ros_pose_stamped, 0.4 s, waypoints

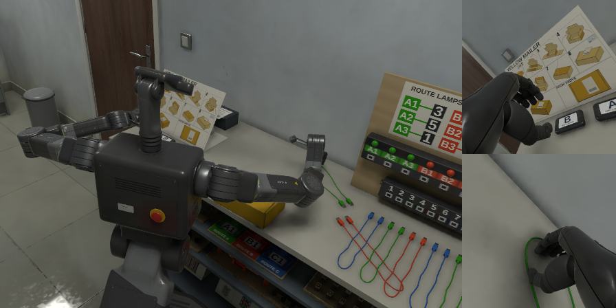R 630 -488 866, 2 0 -100, 98 -21 2, 32, tips 17 32 123, 21 77 126, 4 81 125, -13 88 122, -27 88 109. L 518 241 1001, 56 -12 -82, -81 16 -57, 42, tips 15 -19 124, 21 -75 125, 4 -75 125, -12 -76 122, -28 -78 109. Base. Camera -813 -418 1805, 82 18 -54, 25 -97 7
right_pose: {position: {x: 0.6301, y: -0.4883, z: 0.8661}, orientation: {x: 0.777, y: 0.630, z: 0.008, w: 0.005}}
right_gripper: {position: 0.0320}
right_thumb: {thumb_x: 0.0173, thumb_y: 0.0323, thumb_z: 0.1226}
right_index: {index_x: 0.0209, index_y: 0.0773, index_z: 0.1263}
right_middle: {middle_x: 0.0040, middle_y: 0.0813, middle_z: 0.1251}
right_ring: {ring_x: -0.0127, ring_y: 0.0876, ring_z: 0.1221}
right_little: {little_x: -0.0273, little_y: 0.0878, little_z: 0.1088}
left_pose: {position: {x: 0.5182, y: 0.2412, z: 1.0012}, orientation: {x: -0.603, y: 0.740, z: -0.232, w: 0.188}}
left_gripper: {position: 0.0419}
left_thumb: {thumb_x: 0.0152, thumb_y: -0.0186, thumb_z: 0.1239}
left_index: {index_x: 0.0210, index_y: -0.0755, index_z: 0.1252}
left_middle: {middle_x: 0.0037, middle_y: -0.0754, middle_z: 0.1251}
left_ring: {ring_x: -0.0122, ring_y: -0.0762, ring_z: 0.1218}
left_little: {little_x: -0.0276, little_y: -0.0777, little_z: 0.1089}
base: {forward: 0.0000, left: 0.0000, turn_left: 0.000}

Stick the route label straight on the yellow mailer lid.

right_pose: {position: {x: 0.6467, y: -0.4969, z: 0.8667}, orientation: {x: 0.776, y: 0.631, z: 0.013, w: 0.015}}
right_gripper: {position: 0.0664}
right_thumb: {thumb_x: 0.0137, thumb_y: 0.0003, thumb_z: 0.1235}
right_index: {index_x: 0.0214, index_y: 0.0863, index_z: 0.1252}
right_middle: {middle_x: 0.0039, middle_y: 0.0853, middle_z: 0.1256}
right_ring: {ring_x: -0.0127, ring_y: 0.0852, ring_z: 0.1220}
right_little: {little_x: -0.0275, little_y: 0.0878, little_z: 0.1093}
left_pose: {position: {x: 0.5178, y: 0.2412, z: 1.0017}, orientation: {x: -0.603, y: 0.740, z: -0.233, w: 0.187}}
left_gripper: {position: 0.0421}
left_thumb: {thumb_x: 0.0154, thumb_y: -0.0177, thumb_z: 0.1243}
left_index: {index_x: 0.0210, index_y: -0.0760, index_z: 0.1255}
left_middle: {middle_x: 0.0037, middle_y: -0.0752, middle_z: 0.1250}
left_ring: {ring_x: -0.0122, ring_y: -0.0776, ring_z: 0.1217}
left_little: {little_x: -0.0272, little_y: -0.0772, little_z: 0.1089}
base: {forward: 0.0001, left: 0.0002, turn_left: 0.000}
